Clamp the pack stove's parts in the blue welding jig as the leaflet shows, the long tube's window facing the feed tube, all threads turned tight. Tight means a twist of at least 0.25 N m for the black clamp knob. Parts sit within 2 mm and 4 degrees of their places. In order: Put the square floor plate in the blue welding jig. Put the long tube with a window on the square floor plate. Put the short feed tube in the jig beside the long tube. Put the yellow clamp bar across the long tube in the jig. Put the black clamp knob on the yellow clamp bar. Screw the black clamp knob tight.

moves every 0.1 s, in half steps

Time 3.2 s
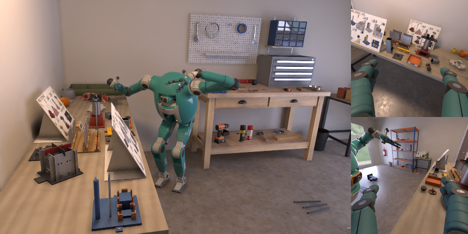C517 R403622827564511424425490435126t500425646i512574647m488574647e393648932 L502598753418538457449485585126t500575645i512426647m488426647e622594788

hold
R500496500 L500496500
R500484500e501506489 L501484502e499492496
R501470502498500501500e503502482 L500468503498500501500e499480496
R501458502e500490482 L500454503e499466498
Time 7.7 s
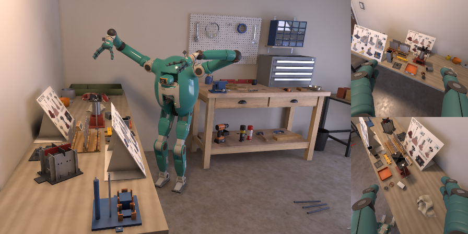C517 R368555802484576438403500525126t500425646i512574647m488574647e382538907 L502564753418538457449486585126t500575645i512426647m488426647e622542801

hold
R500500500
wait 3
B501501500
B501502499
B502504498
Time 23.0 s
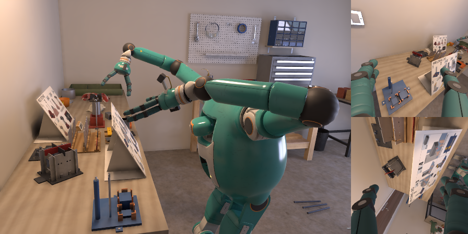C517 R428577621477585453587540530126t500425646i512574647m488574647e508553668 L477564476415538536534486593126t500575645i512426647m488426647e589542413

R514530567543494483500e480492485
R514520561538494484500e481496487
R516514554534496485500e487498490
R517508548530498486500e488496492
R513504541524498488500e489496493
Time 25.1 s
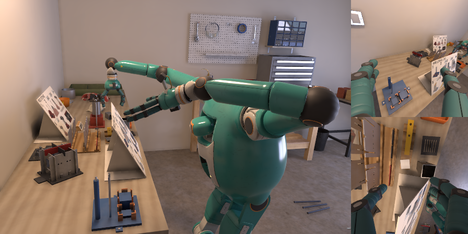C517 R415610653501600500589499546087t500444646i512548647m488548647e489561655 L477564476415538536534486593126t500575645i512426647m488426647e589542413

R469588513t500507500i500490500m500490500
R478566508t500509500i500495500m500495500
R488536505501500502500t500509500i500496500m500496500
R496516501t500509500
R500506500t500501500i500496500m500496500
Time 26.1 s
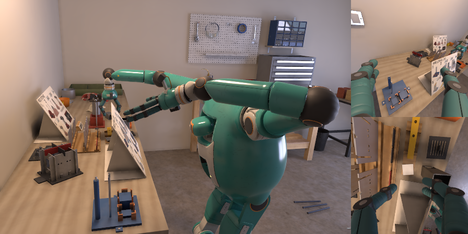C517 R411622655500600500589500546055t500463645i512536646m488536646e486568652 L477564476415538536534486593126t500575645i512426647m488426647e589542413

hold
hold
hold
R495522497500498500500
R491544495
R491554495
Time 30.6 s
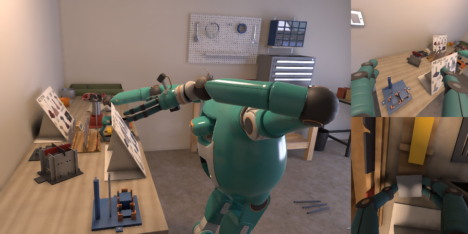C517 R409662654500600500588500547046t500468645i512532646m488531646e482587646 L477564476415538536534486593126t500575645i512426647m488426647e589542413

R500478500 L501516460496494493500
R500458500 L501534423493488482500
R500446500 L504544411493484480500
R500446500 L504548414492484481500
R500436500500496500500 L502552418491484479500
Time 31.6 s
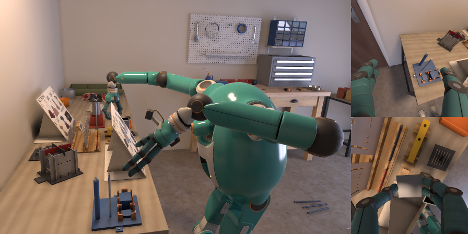C517 R415625659496600500572503569046t500469645i512532646m488531646e490569657 L479591435427568508504493600126t500575645i512426647m488426647e592559408

R563422523498462504500 L501568429490484482500
R578432506498464504500 L500564435490484482500
R586448478499464506500 L500550450493486485500e486458511
R583464449499462506500 L501528473496492493500e489472509
R574478426501462504500 L500516487497496497500e494486505
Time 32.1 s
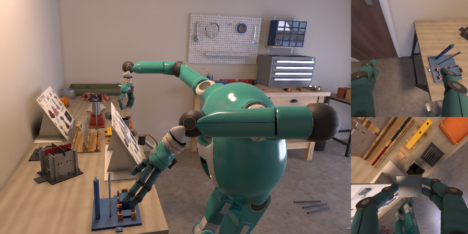C517 R436611654491600499544505590046t500469645i512532646m488531646e512555671 L479604422436576496493499600126t500575645i512426647m488426647e590550410

R563484414501464504500 Le498492504
R556496404501464504500
R549498399501462504500
R542500397501462504500
R538502396502462506500
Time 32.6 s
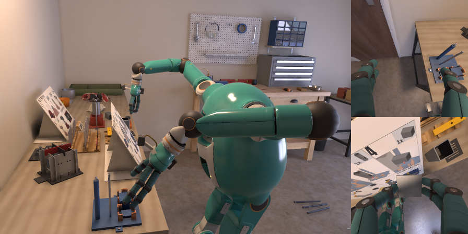C517 R449610631487599498514504599046t500469645i512532646m488531646e519550673 L479605422436577495492500600126t500575645i512426647m488426647e589549410

R534504394502464506500 L500500500
R531508394502464506500e461514488
R530508392502462506500e448520481
R526508393502464506500e439522473
R526512393505464506500 Le500506497
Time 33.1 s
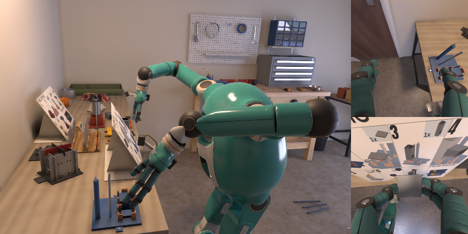C517 R458612600481598496476500597046t500469645i512532646m488531646e508555668 L479604422436576495492500600126t500575645i512426647m488426647e589548411

R523510393505464506500
R521512394505464506500
R519512391505462506500
R517516392506462508500
R517516392506464508500e423522408
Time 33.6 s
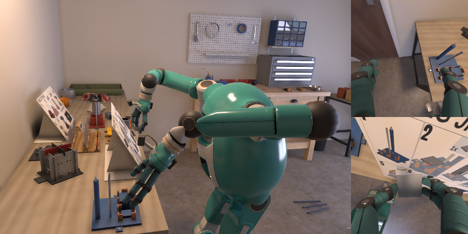C517 R464615571476597494445491583046t500469645i512532646m488531646e485564651 L479605422436577495492500600126t500575645i512426647m488426647e589549410

R517516392506464508500 Le500500500
R516516394506464508500
R513518393506464508500
R513522393509464508500
R511520392509464508500
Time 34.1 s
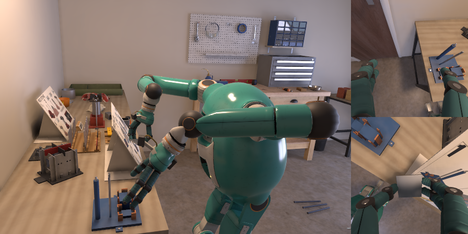C517 R467620544472596493423482562046t500469645i512532646m488531646e470569622 L479605422436577495492500600126t500575645i512426647m488426647e589549410

R511520392509464508500
R510524393508464509500
R508524394508464509500
R508526394509464508500
R507528396510466509500
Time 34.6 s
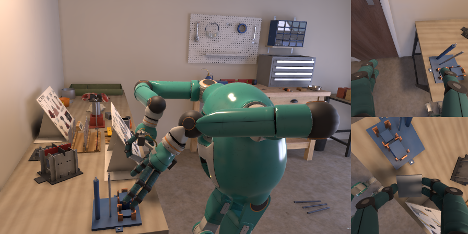C517 R470627512467594492409470528046t500469645i512532646m488531646e467572592 L479605422436577495492500600126t500575645i512426647m488426647e589549410

R505532397510466509500
R504534395509464508500
R504540398509464508500
R502544402510464509500
R500556409510466509500
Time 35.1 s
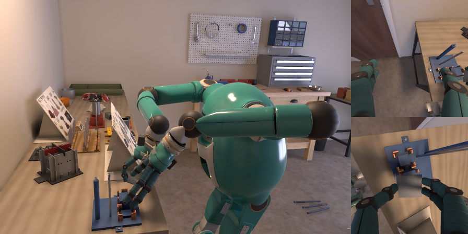C517 R471637487463592491407463497046t500469645i512532646m488531646e475575565 L479605422436577495492500600126t500575645i512426647m488426647e589549410

R500562422510468509500
R500552450506476508500
R500534474504484505500
R498518491
R499508498
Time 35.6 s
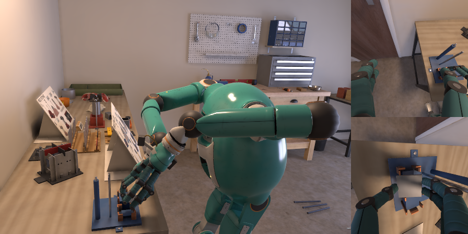C517 R471648475460591490412458477046t500469645i512532646m488531646e483580553 L479605422436577495492500600126t500575645i512426647m488426647e589549410

hold
hold
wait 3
R489510496501500502500
R481522493501500504500
R481528493
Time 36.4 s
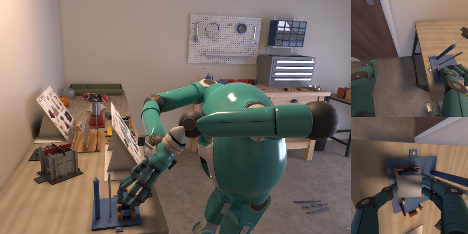C517 R470650475459591490412458477046t500469645i512532646m488531646e483582552 L479605422436576495492500600126t500575645i512426647m488426647e589549410

R483524496500502503500
R489520496
R496516498
R500514500
R500512500
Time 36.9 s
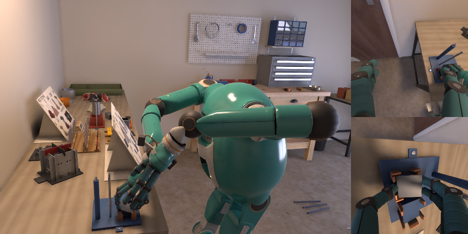C517 R467656473457590490413456477046t500469645i512532646m488531646e485585551 L479605422436577495492500600126t500575645i512426647m488426647e589549410

R500508500
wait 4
Rt500506499i500495499m500495499
Rt500499500i500499500m500499500
Rt500498500i500502500m500502500
Rm500503500
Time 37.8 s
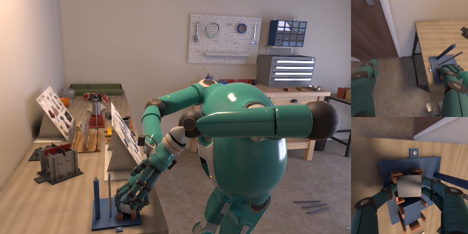C517 R467657473457590490413456478049t500466646i512533646m488532646e485586551 L479605422436577495492500600126t500575645i512426647m488426647e589549410

Ri500502500m500502500
Ri500501500
R497500500t500498500i500502500m500502500
hold
Rt500498500
hold
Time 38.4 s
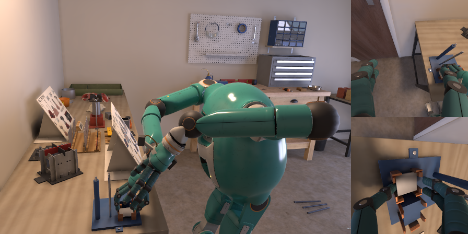C517 R466657473457590490413456478054t500464645i512535646m488535646e485585551 L479605422436577495492500600126t500575645i512426647m488426647e589549410

Rt500496500i500503500m500503500
R499498498t500497500
Rt500498500
R500500500
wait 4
R500476500
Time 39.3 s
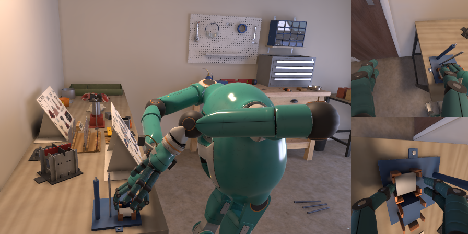C517 R466657473457590490413456478060t500461645i512537646m488538646e485585551 L479605422436577495492500600126t500575645i512426647m488426647e589549410

R501452502t500497500i500504500m500503500
R505432509500502500500
R511426519497508500500t500496500i500504500m500504500
R518424540493514498500t500496500i500504500m500505500
R520430561490518498500
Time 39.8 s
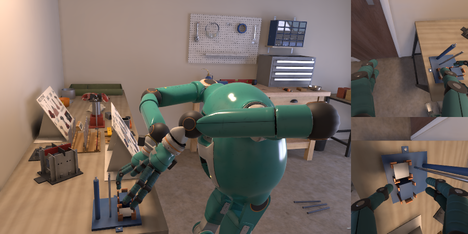C517 R469638480457590490411456485069t500456645i512542646m488543646e480575557 L479605421436576495492500600126t500575645i512426647m488426647e589549410

R514438579490520498500m500502500e459472573
R507450593490520498500
R502462600490520498500
R498466601490520498500
R496470602490520498500
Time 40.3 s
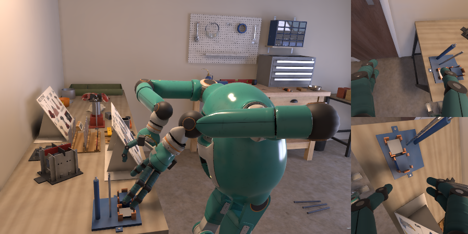C517 R470625505456589488410457506071t500455645i512544646m488544646e470569579 L479605422436576495492500600126t500575645i512426647m488426647e589550410

R493474604492522496500
R492478606492522496500
R490480604490520498500
R490482604490520498500
R489484605490520498500
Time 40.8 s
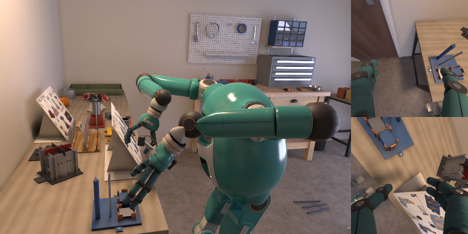C517 R468620531456589487412460525071t500455645i512544646m488544646e467566608 L479605422436576495492500600126t500575645i512426647m488426647e589550410

R488484604490520498500
R486486605490520498500
R486488605490520498500
R486488605490520498500
R486488605490520498500
